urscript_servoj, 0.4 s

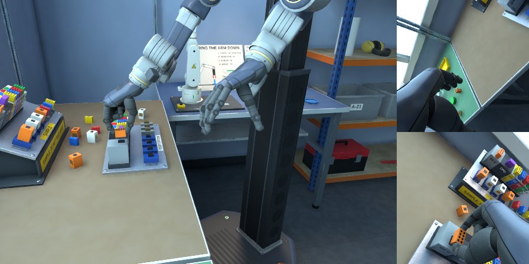R joints 7 34 -62 91 -6 -98 74, 481 -22 916, 0 0 -100, 93 -37 0, 11, tips 15 30 124, 15 67 125, 6 45 63, -10 42 56, -22 42 51. L joints -81 30 116 142 0 -93 -77, 341 280 1004, 15 36 -92, -92 38 0, 96, tips 15 12 123, 21 -106 124, 4 -106 125, -13 -107 122, -28 -104 102. Torso joints 658. Base. Camera 727 716 1244, -52 -75 -40, -83 56 3
servoj([0.1144, 0.5903, -1.0894, 1.5899, -0.1129, -1.7097, 1.2954]) # right
rq_move(227) # right
set_thumb([0.015, 0.030, 0.124]) # right
set_index([0.015, 0.067, 0.125]) # right
set_middle([0.006, 0.045, 0.063]) # right
set_ring([-0.010, 0.042, 0.056]) # right
set_little([-0.022, 0.042, 0.051]) # right
servoj([-1.4114, 0.5288, 2.0280, 2.4732, 0.0075, -1.6219, -1.3523]) # left
rq_move(0) # left
set_thumb([0.015, 0.012, 0.123]) # left
set_index([0.021, -0.106, 0.124]) # left
set_middle([0.004, -0.106, 0.125]) # left
set_ring([-0.013, -0.107, 0.122]) # left
set_little([-0.028, -0.104, 0.102]) # left
set_torso([0.658])
set_base([0.000, 0.000, 0.0000])

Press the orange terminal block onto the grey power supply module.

servoj([0.1277, 0.5755, -1.0978, 1.5816, -0.1194, -1.6795, 1.2851]) # right
rq_move(255) # right
set_thumb([0.017, 0.063, 0.109]) # right
set_index([0.021, 0.034, 0.110]) # right
set_little([-0.021, 0.041, 0.051]) # right
servoj([-1.4116, 0.5289, 2.0272, 2.4730, 0.0066, -1.6217, -1.3517]) # left
set_base([0.000, 0.000, 0.0002])
